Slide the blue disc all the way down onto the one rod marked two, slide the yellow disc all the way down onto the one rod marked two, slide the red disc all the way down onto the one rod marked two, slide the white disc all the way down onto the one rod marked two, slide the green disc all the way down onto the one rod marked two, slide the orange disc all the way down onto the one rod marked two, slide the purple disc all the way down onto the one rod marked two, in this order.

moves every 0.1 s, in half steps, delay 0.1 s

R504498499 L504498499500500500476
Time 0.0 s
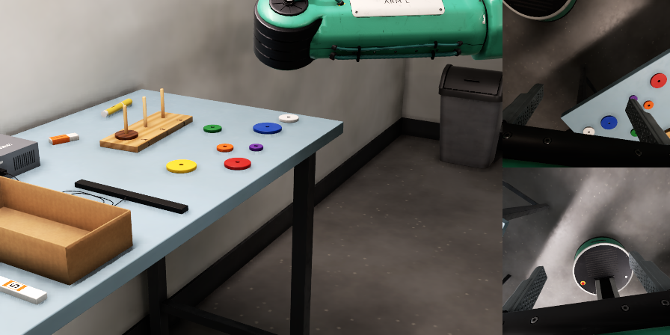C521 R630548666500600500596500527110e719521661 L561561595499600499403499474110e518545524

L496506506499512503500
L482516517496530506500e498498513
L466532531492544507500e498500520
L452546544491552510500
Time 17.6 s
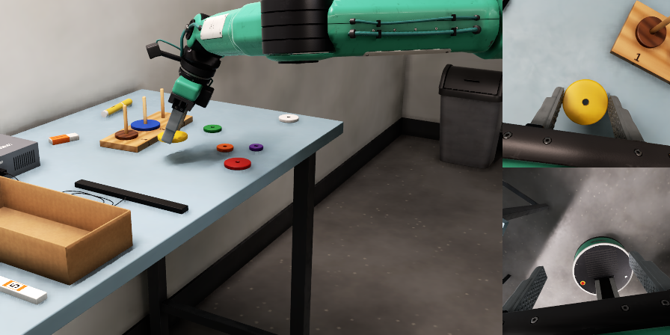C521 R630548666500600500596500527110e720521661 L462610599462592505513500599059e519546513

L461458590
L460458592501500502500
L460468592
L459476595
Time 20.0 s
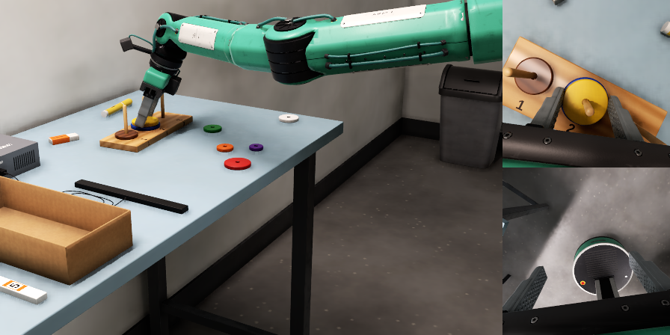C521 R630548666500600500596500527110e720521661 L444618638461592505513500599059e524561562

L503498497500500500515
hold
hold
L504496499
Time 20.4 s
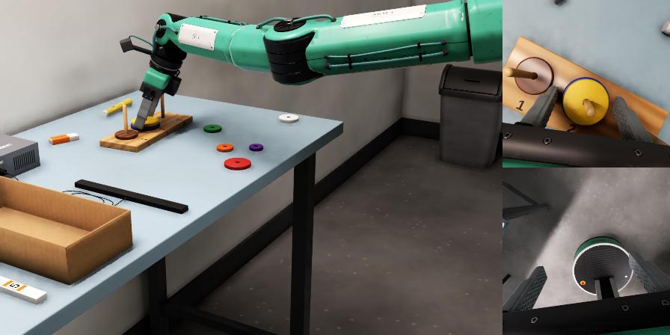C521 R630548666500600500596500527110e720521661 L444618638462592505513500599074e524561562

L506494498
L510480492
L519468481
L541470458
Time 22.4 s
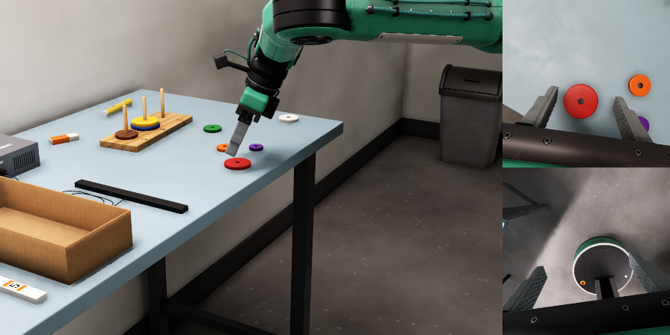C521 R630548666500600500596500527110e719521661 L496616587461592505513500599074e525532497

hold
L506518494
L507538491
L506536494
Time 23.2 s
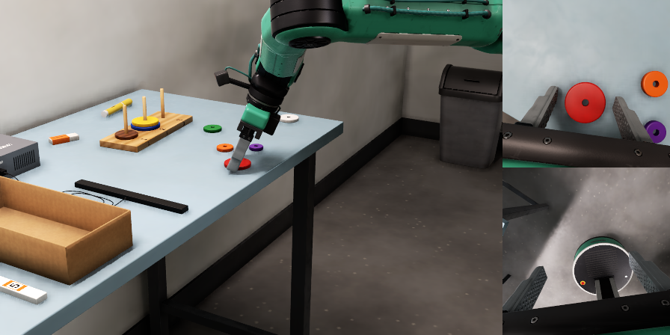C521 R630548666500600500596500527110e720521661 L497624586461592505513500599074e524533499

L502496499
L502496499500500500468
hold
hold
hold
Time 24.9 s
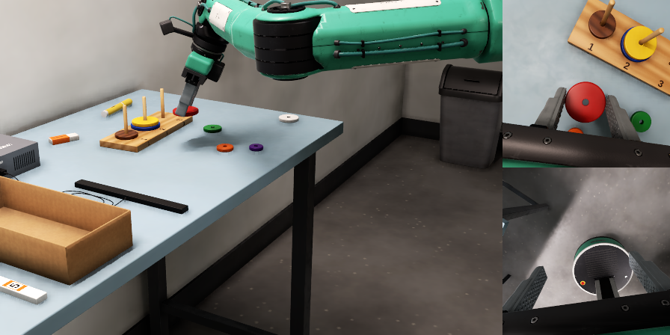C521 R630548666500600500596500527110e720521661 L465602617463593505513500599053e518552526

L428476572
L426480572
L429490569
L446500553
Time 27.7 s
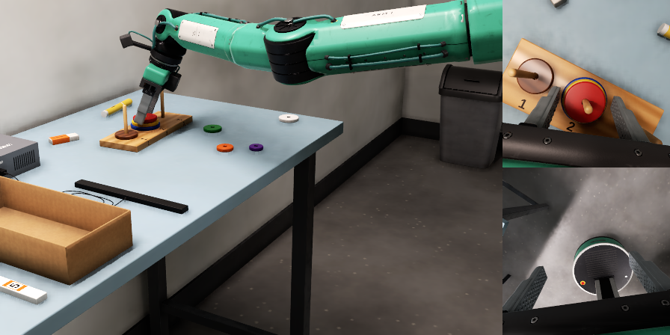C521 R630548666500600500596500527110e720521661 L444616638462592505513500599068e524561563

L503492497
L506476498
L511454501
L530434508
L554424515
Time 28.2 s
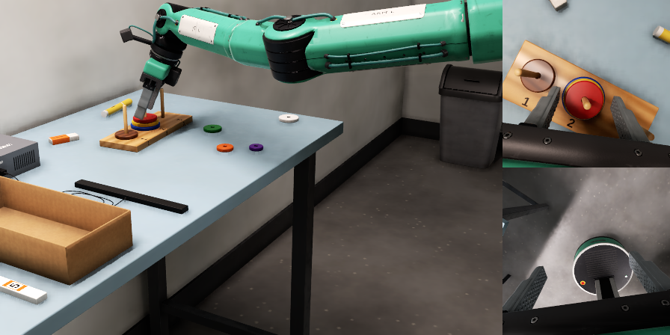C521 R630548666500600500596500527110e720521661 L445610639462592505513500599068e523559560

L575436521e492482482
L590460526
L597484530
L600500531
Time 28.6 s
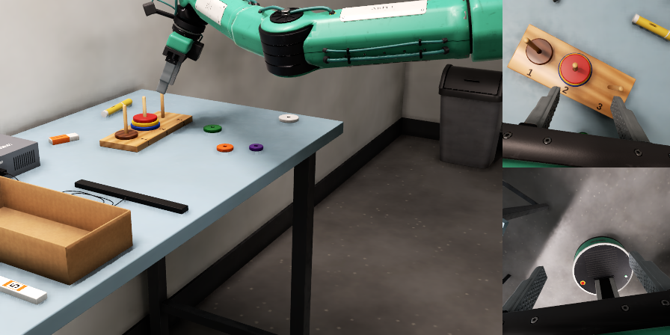C521 R630548666500600500596500527110e720521661 L462598644461592505513500599068e522557555

L600510531
L599516529
L599522529
L600524531
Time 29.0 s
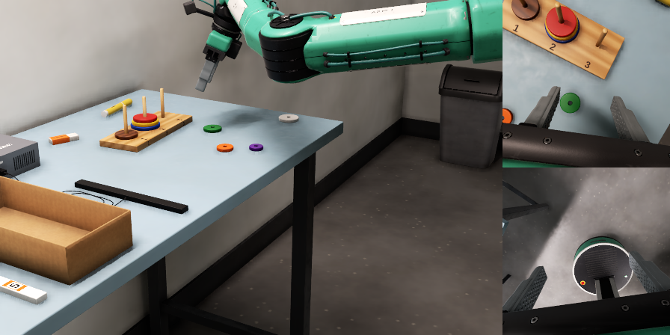C521 R630548666500600500596500527110e720521661 L482601650461592505513500599068e522560556

L600526531
L597524530
L596526528
L597526530e517520536
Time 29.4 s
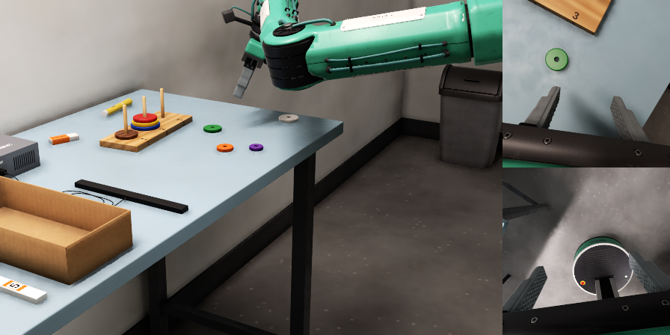C521 R630548666500600500596500527110e720521661 L503607657461592505513500599068e525565561

L595526529e519518542
L588526527e521520541
L566526519
L542520511
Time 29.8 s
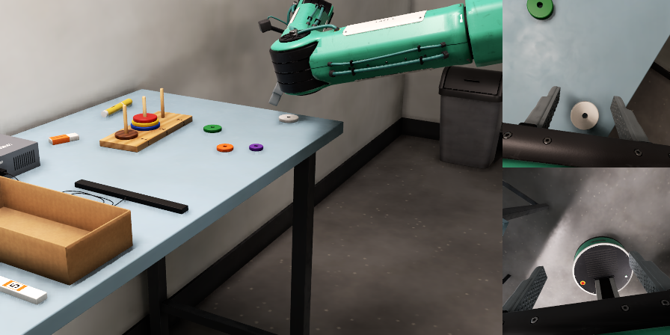C521 R630548666500600500596500527110e719521661 L522613663461592505513500599068e528569568

L522510503
hold
L502498499
L502498499
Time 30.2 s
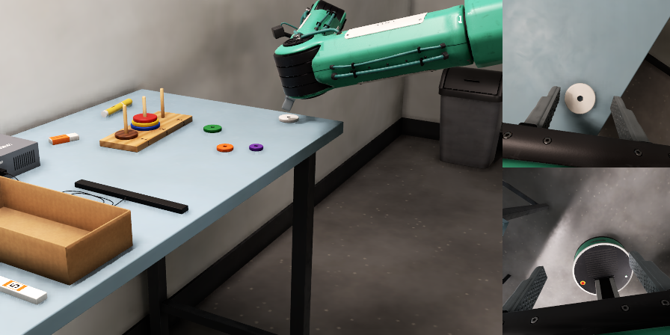C521 R630548666500600500596500527110e719521661 L526616664462592505513500599068e529570569

L501500497
L502518493
L501534489
L501534491
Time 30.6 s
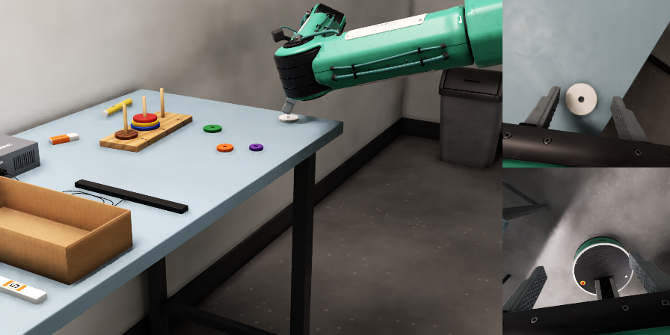C521 R630548666500600500596500527110e719521661 L526620663462592505513500599068e529571568

L501524496
hold
L504500499
hold
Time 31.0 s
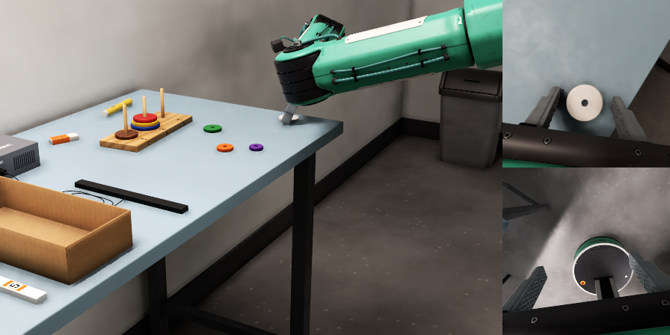C521 R630548666500600500596500527110e719521661 L526623662462592505513500599068e529573567

hold
L502496499500500500468
hold
hold
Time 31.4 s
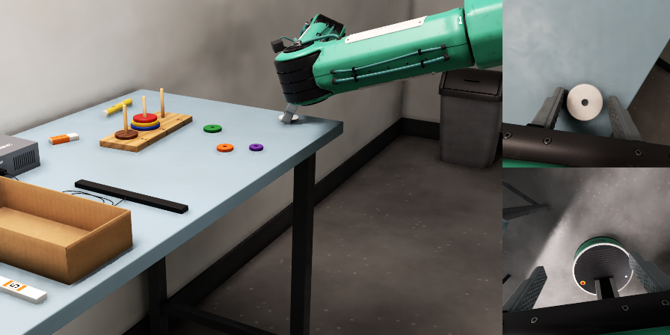C521 R630548666500600500596500527110e719521661 L526623662462592505513500599047e529573567

hold
L499494498
L494478496
L482460491
L452450483
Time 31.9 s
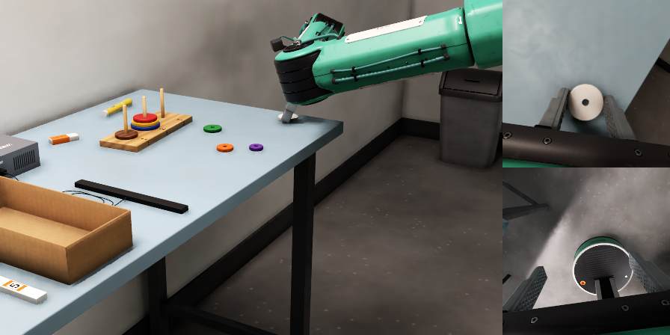C521 R630548666500600500596500527110e719521661 L525621662462592505513500599047e528571567

L423452474
L407458469
L402460468
L405462470
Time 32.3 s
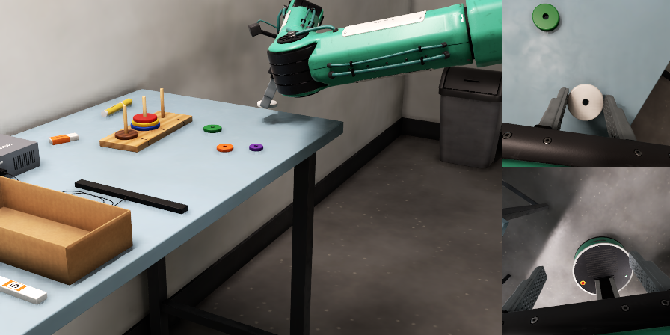C521 R630548666500600500596500527110e719521661 L507612657462592505513500599047e525565560

L407464469
L402466468
L402466468
L402470466
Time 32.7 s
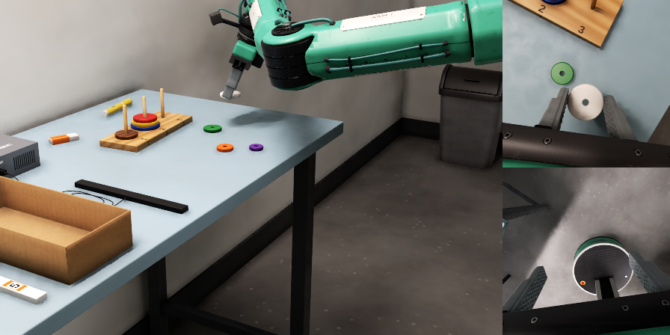C521 R630548666500600500596500527110e720521661 L486605651462592505513500599047e522561556

L402472466e496480501
L402476466e499482509
L402480466e501484516
L402486468
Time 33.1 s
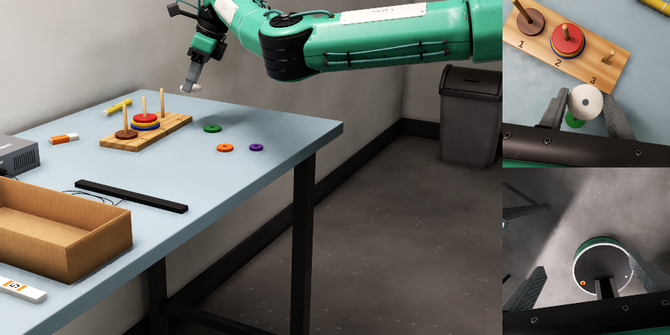C521 R630548666500600500596500527110e720521661 L464600644462593505513500599047e522557556

L407492469
L430502476
L456506483
L480504492
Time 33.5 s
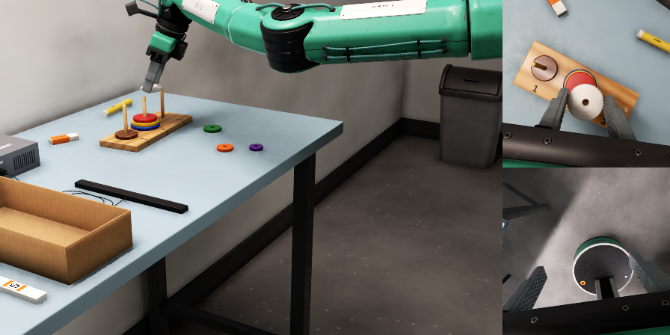C521 R630548666500600500596500527110e720521661 L446600639462593505513500599047e523555561

hold
hold
hold
L504502499
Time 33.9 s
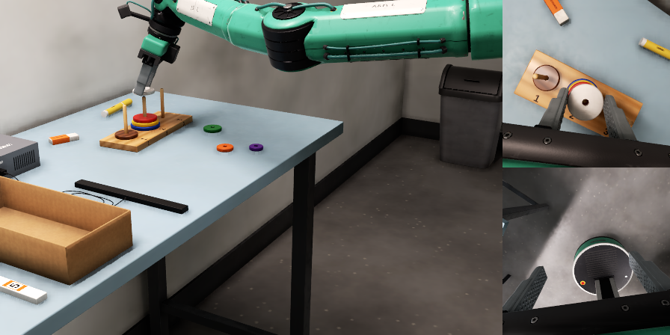C521 R630548666500600500596500527110e720521661 L444600638462592505513500599047e523555562

L502508499
L502512499
L502514499
L504522499
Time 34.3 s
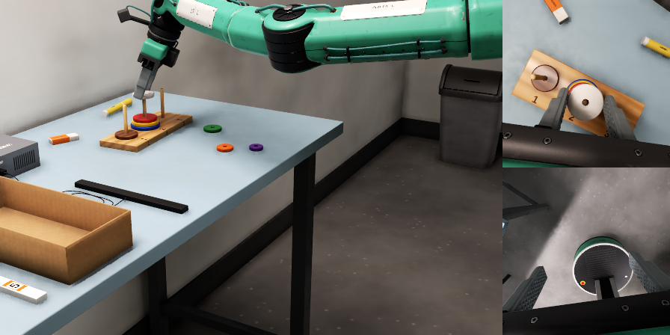C521 R630548666500600500596500527110e720521661 L444603638462592505513500599047e524556562

L504534499
L504536499
L504532499
L503524497
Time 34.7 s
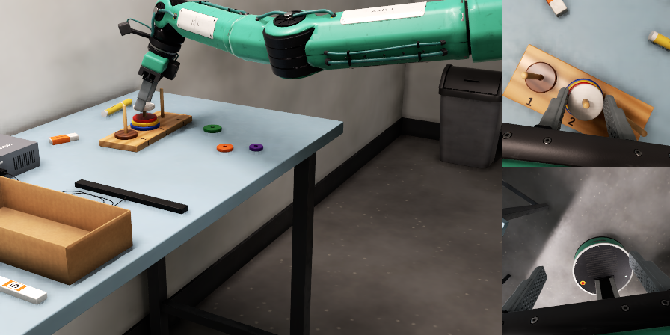C521 R630548666500600500596500527110e720521661 L444611638462592505513500599047e524559563

L503514497
hold
L504498499
hold
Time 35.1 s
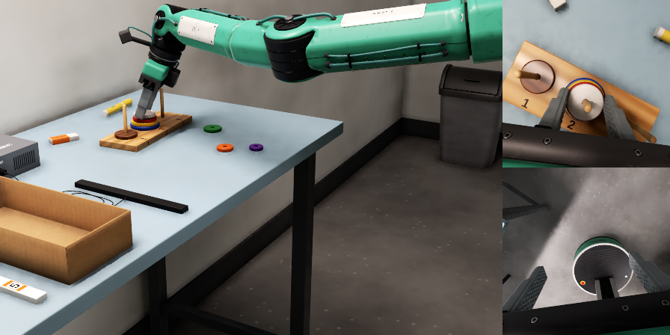C521 R630548666500600500596500527110e720521661 L444613638462592505513500599047e524560563

hold
L503496497500500500515
hold
hold
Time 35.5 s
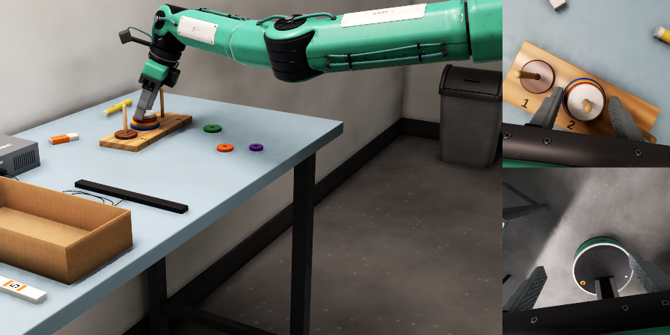C521 R630548666500600500596500527110e720521661 L444613638462592505513500599062e524560563

hold
L508488499
L515472501
L539470503
L573484509
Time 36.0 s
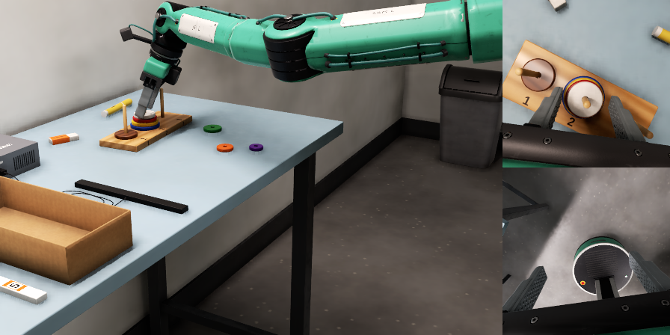C521 R630548666500600500596500527110e720521661 L446610639462592505513500599062e523560560

L597500511
L604508513e493506467
L604512513
L599516512
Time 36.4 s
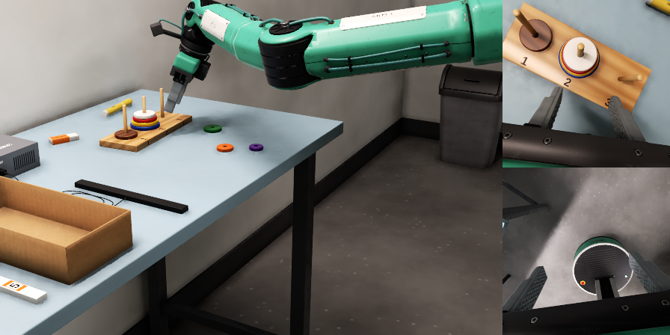C521 R630548666500600500596500527110e720521661 L466611641461592505513500599062e521561550

L584518509
L560520507
L535516503
L515506501500500500500
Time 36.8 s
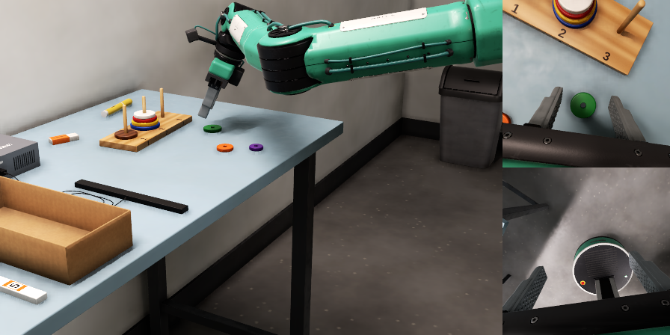C521 R630548666500600500596500527110e720521661 L481616643462592505513500599062e521563548

hold
hold
hold
L501516497
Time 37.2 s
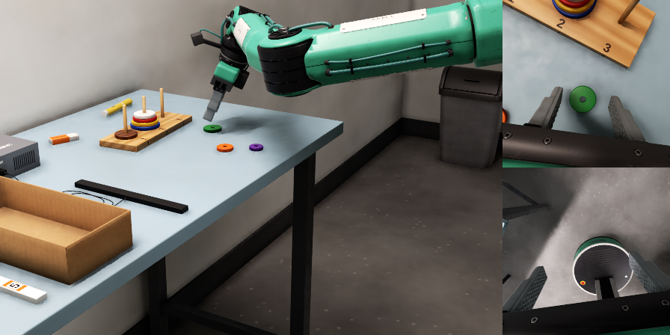C521 R630548666500600500596500527110e720521661 L482616643462592505513500599062e521563548

L502534495
L502536495
L501520497
L502508499
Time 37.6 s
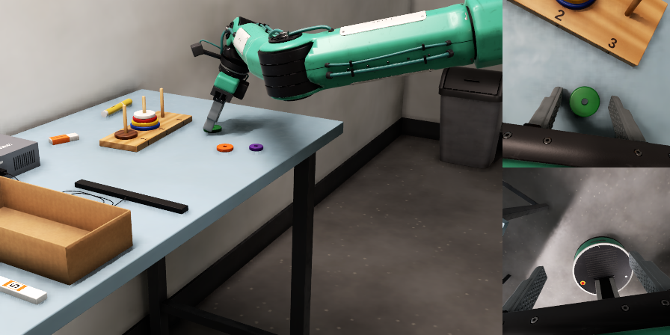C521 R630548666500600500596500527110e720521661 L482623643462592505513500599062e522565548

L504500499
hold
hold
L502498499500500500468
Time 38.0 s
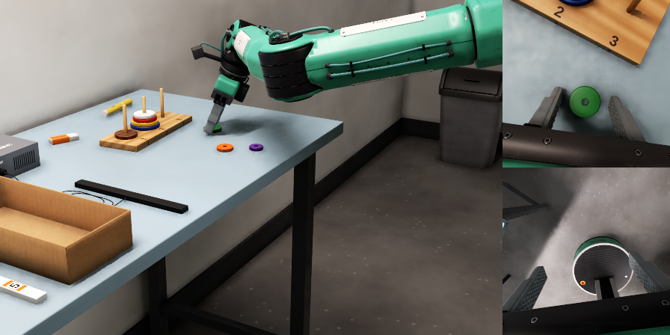C521 R630548666500600500596500527110e720521661 L482623643462592505513500599062e522565548

hold
L502496499
hold
L501494497
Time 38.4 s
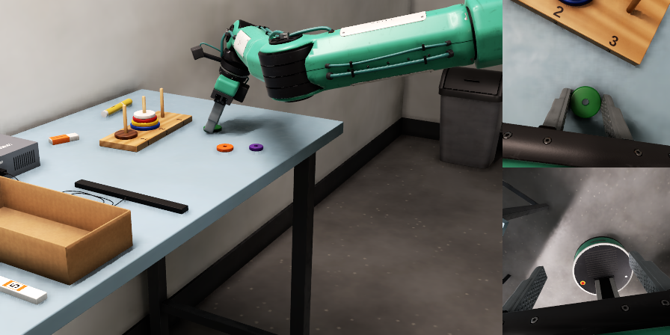C521 R630548666500600500596500527110e720521661 L482623643462592505513500599041e522566548

L499480498
L495462498
L473446495
L448436491
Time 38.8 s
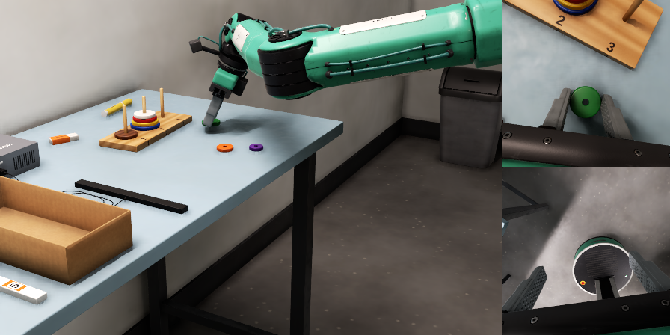C521 R630548666500600500596500527110e720521661 L479617642462592505513500599041e521563548

L433436489
L427440490
L422444489
L421450487
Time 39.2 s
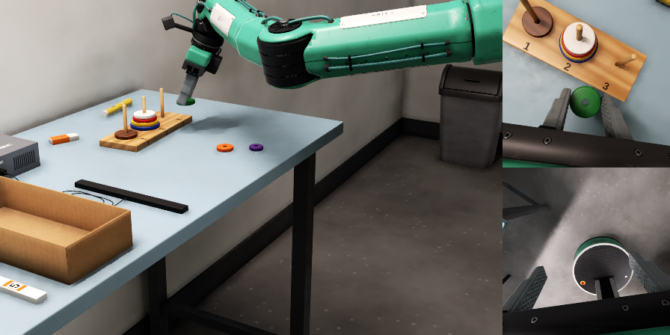C521 R630548666500600500596500527110e720521661 L462604641462592505513500599041e521559552

L421462487
L424474488
L442490491
L466504495
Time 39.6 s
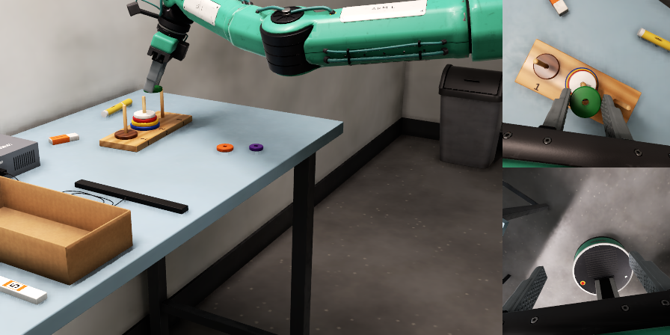C521 R630548666500600500596500527110e720521661 L446599639462592505513500599041e523556561

L486506496501500502500
hold
hold
hold
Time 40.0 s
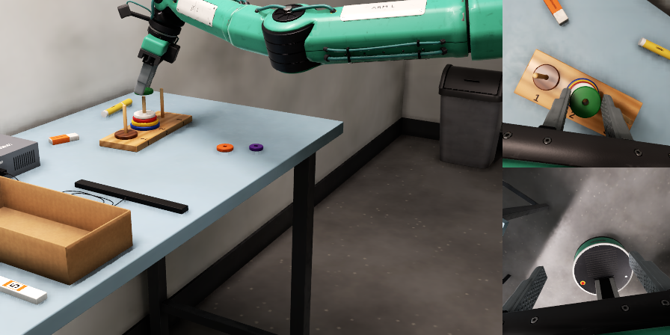C521 R630548666500600500596500527110e720521661 L444600638462592505513500599041e523556562

L501502497
L499510498
L502514499
L504518499
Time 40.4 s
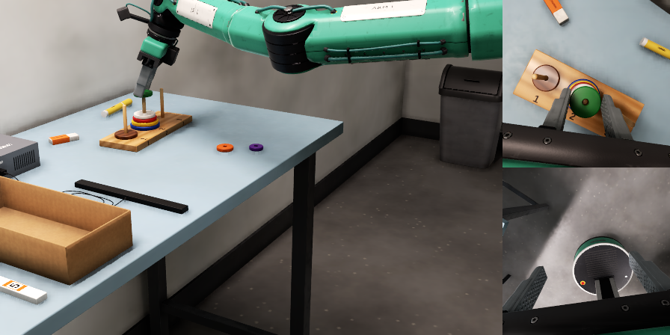C521 R630548666500600500596500527110e720521661 L444602638462592505513500599041e524557563

L504532499
L504544499
L504534499
L503518497
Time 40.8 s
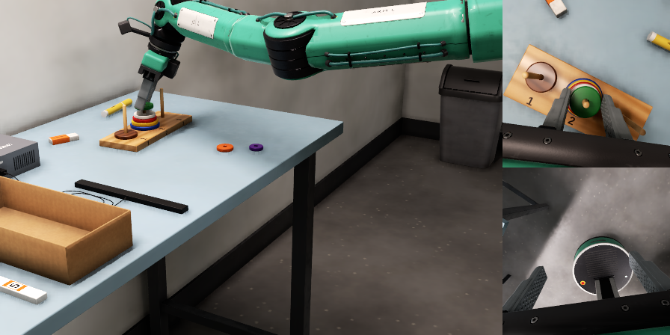C521 R630548666500600500596500527110e720521661 L444610639462592505513500599041e524560563

L503504497
hold
hold
hold
L503498497500500500515
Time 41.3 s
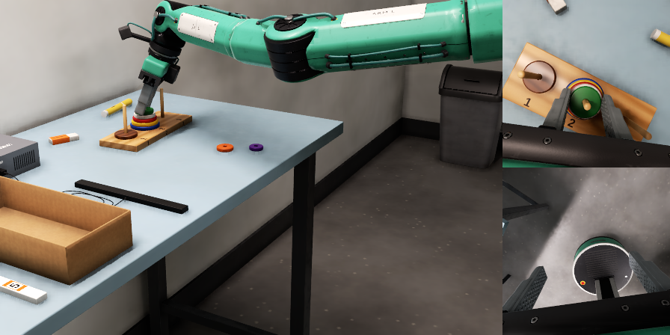C521 R630548666500600500596500527110e720521661 L444611638462592505513500599041e524560563

hold
hold
hold
L509486495e497492499
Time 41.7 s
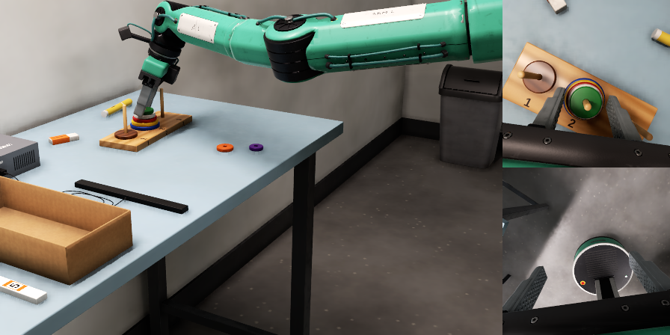C521 R630548666500600500596500527110e720521661 L444612638462592505513500599056e524560563

L518472490
L540470475
L570484457
L588500444
